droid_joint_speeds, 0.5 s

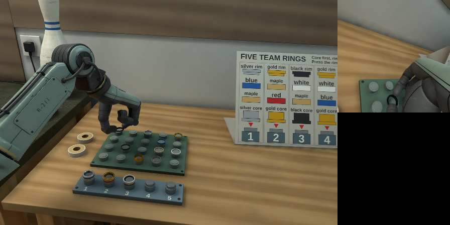R joints 32 10 111 -11 -86 16, 534 -302 51, 1 0 -100, 64 -77 0, 9, tips 23 35 129, 24 74 131, 8 54 78, -13 51 69. Torso joints 661. Camera -109 -392 414, 90 -7 -42, -6 -100 4

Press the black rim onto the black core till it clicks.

[0.42, -0.29, 0.37, 0.27, -0.03, -0.34, 1.00, 0.000, 0.000, 0.000, 0.000, 0.000, 0.000, 0.000, 0.000, 0.000, 0.000, 0.000, 0.000, 0.000]
